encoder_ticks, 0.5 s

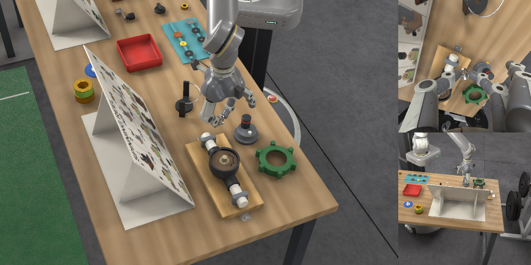R joints 28 28 31 105 -32 63 -152, 577 -22 116, -3 3 -100, -81 59 4, 15, tips 0 -21 175, 30 98 175, 0 17 178, -30 97 175. Torso joints 721. Camera 1629 29 1272, -65 -7 -76, -14 99 3
2370,2363,2402,3240,1682,2765,324,15,0,-21,175,30,98,175,0,17,178,-30,97,175,721

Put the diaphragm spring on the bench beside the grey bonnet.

2418,2328,2394,3418,1722,2598,365,0,0,-12,172,30,95,176,0,4,173,-30,95,176,721
